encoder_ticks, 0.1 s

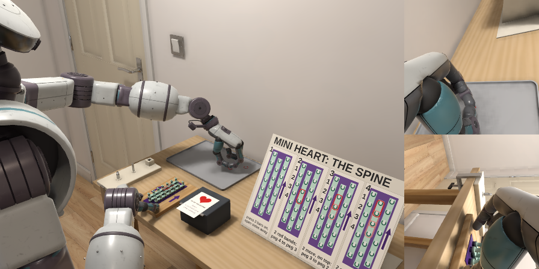R joints 25 14 -50 127 13 -53 -62, 463 191 29, 76 20 -62, -20 98 7, 43, tips 13 15 151, 21 103 153, 8 55 93. L joints 92 45 -85 76 101 -42 -27, 826 208 26, -6 -10 -99, -66 75 -3, 0, tips 24 -48 133, 28 -63 135, 9 -54 81. Torso joints 476. Camera 20 -893 832, 48 76 -44, 83 -55 -5
2335,2211,1474,3490,2191,1441,1338,43,13,15,151,21,103,153,8,55,93,3091,2563,1085,2916,3194,1565,1739,0,24,-48,133,28,-63,135,9,-54,81,476

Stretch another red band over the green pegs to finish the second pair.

2339,2210,1472,3475,2197,1433,1338,41,25,15,152,27,99,154,9,55,93,3091,2562,1087,2912,3198,1562,1734,0,25,-52,131,29,-60,133,9,-55,80,475
